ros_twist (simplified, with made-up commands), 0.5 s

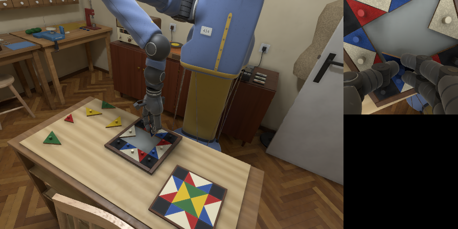R 695 -103 90, 1 0 -100, -61 -79 -1, 2, tips 0 -14 177, 15 9 177, -15 13 179. Base. Camera 1279 177 663, -76 -25 -60, -38 92 9

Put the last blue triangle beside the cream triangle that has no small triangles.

twist: {linear: {x: -0.027, y: -0.149, z: -0.029}, angular: {x: 0.01, y: 0.00, z: -0.06}}
gripper: {position: 0.000}
thumb: {thumb_x: 0.000, thumb_y: 0.000, thumb_z: 0.000}
index: {index_x: 0.000, index_y: 0.000, index_z: 0.000}
middle: {middle_x: 0.000, middle_y: 0.000, middle_z: 0.000}
cmd_vel: {linear: {x: 0.000, y: 0.000}, angular: {z: 0.002}}
